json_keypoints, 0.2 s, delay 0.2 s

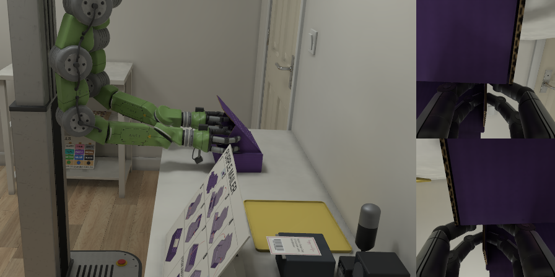R 549 -105 107, 100 -6 -5, 6 100 4, 0, tips 19 -7 144, 18 5 143, -18 6 144, -18 -6 144. L 552 101 111, 100 3 -5, -4 100 -4, 0, tips 18 5 146, 18 -6 146, -18 -7 145, -18 5 146. Base. Camera 280 -1648 689, 10 93 -34, 99 -9 5
{"right": {"points": [429.6, -98.2, 113.4, 548.6, -115.5, 106.9, 549.9, -95.5, 107.8], "thumb": [18.6, -7.4, 143.5], "index": [18.4, 4.7, 142.9], "middle": [-18.4, 5.6, 143.5], "ring": [-18.4, -6.4, 143.8]}, "left": {"points": [432.6, 97.0, 116.3, 552.0, 111.1, 110.4, 552.7, 91.2, 111.1], "thumb": [18.0, 5.4, 145.5], "index": [18.4, -6.3, 145.6], "middle": [-18.4, -7.0, 145.4], "ring": [-18.4, 4.9, 145.5]}, "base": [0.0, 0.0, 0.000]}

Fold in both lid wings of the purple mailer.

{"right": {"points": [428.8, -98.1, 107.0, 548.2, -114.2, 105.4, 549.2, -94.2, 106.3], "thumb": [18.6, -8.5, 143.6], "index": [18.4, 4.8, 144.0], "middle": [-18.4, 5.5, 144.5], "ring": [-18.4, -6.6, 144.9]}, "left": {"points": [431.6, 97.3, 106.8, 551.3, 109.9, 105.4, 551.7, 89.9, 106.1], "thumb": [18.2, -25.5, 123.3], "index": [18.4, 36.7, 111.5], "middle": [-18.4, 35.1, 111.2], "ring": [-18.4, -36.2, 112.5]}, "base": [-0.1, 0.1, 0.000]}
